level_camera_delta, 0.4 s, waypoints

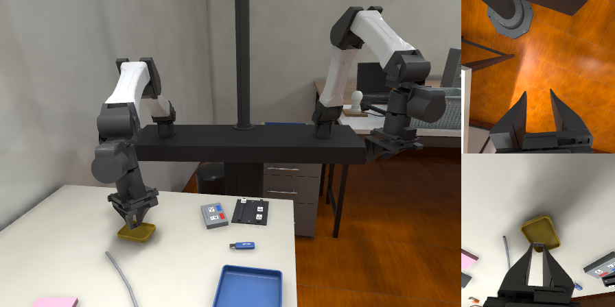R -249 431 570, 13 97 -18, 75 2 66, 20. L 400 353 737, -1 100 0, 97 1 26, 45. Camera 1250, -1 41 91, 100 3 0

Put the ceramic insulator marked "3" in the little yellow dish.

R499519507505500500499 L500500500500500500500
